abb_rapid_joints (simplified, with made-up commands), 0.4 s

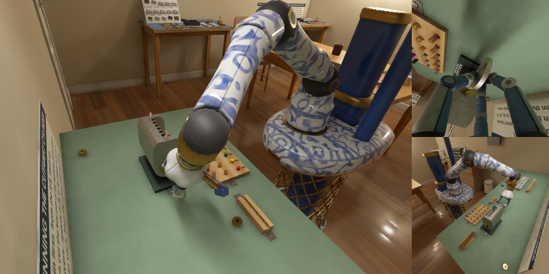R joints -1 53 32 72 -51 82 42, 598 68 89, -2 -47 -88, 100 0 -2, 2, tips 0 -12 146, 5 6 144, -5 6 144. Torso joints 494. Base. Camera 767 443 514, -44 -69 -58, -87 49 7
MoveAbsJ [-0.9,53.4,32.4,71.8,-50.8,81.8,42.4], v10, fine, tool0;
g_MoveTo 2.1;
Set_thumb [0.0,-11.9,146.0];
Set_index [4.7,5.9,143.7];
Set_middle [-5.0,5.8,144.5];
Set_torso [494.1];
Set_base [0.0,0.0,0.0];

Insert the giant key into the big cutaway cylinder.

MoveAbsJ [2.5,51.6,31.5,74.9,-51.0,79.3,40.5], v100, fine, tool0;
g_MoveTo 29.8;
Set_thumb [0.0,15.9,127.1];
Set_index [-22.6,-12.5,117.9];
Set_middle [22.9,-13.6,117.5];
Set_base [-0.1,0.0,0.0];
